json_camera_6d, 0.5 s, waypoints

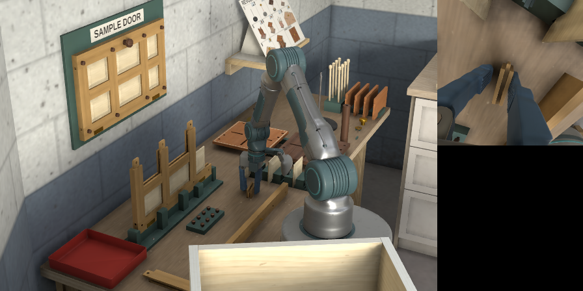R 139 169 2649, -1 90 44, 95 14 -28, 34. Base. Camera 1310, 0 -90 -43
{"arm": {"position": [0.139, 0.169, 2.649], "rotation": [0.310, -0.412, 0.857, 0.951, 0.141, -0.276], "gripper": 0.034}, "base": [0.000, 0.000, 0.000]}

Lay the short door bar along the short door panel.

{"arm": {"position": [0.138, 0.170, 2.650], "rotation": [0.310, -0.413, 0.857, 0.951, 0.142, -0.275], "gripper": 0.000}, "base": [0.000, 0.000, 0.000]}
